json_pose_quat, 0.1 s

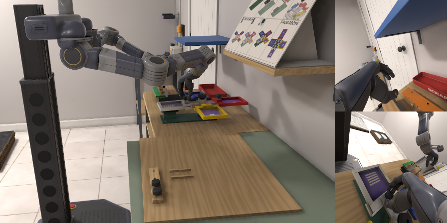R 539 -16 109, 0 0 -100, -49 87 0, 21, tips 15 28 124, 24 64 126, 6 64 125, -10 40 66, -21 39 60. L 562 434 158, 60 28 -75, -28 -80 -53, 33, tips 15 -23 124, 24 -71 125, 7 -71 125, -10 -41 66, -21 -39 60. Base. Camera 228 -1477 517, 14 94 -31, 99 -16 -2
{"right": {"position": [0.539, -0.016, 0.109], "rotation": [0.001, -0.256, 0.967, 0.001], "gripper": 0.021, "thumb": [0.015, 0.028, 0.124], "index": [0.024, 0.064, 0.126], "middle": [0.006, 0.064, 0.125], "ring": [-0.010, 0.040, 0.066], "little": [-0.021, 0.039, 0.060]}, "left": {"position": [0.562, 0.434, 0.158], "rotation": [0.221, -0.908, 0.222, -0.277], "gripper": 0.033, "thumb": [0.015, -0.023, 0.124], "index": [0.024, -0.071, 0.125], "middle": [0.007, -0.071, 0.125], "ring": [-0.010, -0.041, 0.066], "little": [-0.021, -0.039, 0.060]}, "base": [0.000, 0.000, 0.000]}

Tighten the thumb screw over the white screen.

{"right": {"position": [0.540, -0.017, 0.108], "rotation": [0.001, -0.254, 0.967, -0.001], "gripper": 0.005, "thumb": [0.016, 0.043, 0.120], "index": [0.023, 0.057, 0.124], "middle": [0.006, 0.059, 0.123], "ring": [-0.010, 0.040, 0.064], "little": [-0.021, 0.039, 0.058]}, "left": {"gripper": 0.034, "thumb": [0.014, -0.023, 0.124], "index": [0.024, -0.070, 0.125]}}
